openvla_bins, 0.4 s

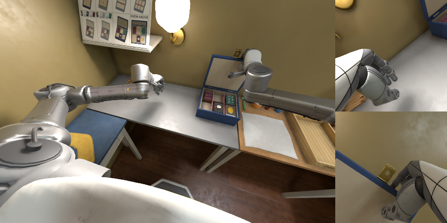R 395 -263 604, 23 -14 96, 21 -96 -19, 26, tips 14 21 134, 16 81 135, 7 47 80, -11 44 72. L -52 -128 705, 4 55 83, -39 78 -49, 17, tips 16 -34 134, 26 -67 136, 7 -67 135, -11 -43 71. Base. Camera 603, 0 -63 -78

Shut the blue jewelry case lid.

121 140 108 128 128 128 64 128 128 128 128 127 128 128 128 128 128 128 128 128 128 128 128 128 128 43 128 128 128 128 128 128 128 128 128 128 128 128 128 128 128
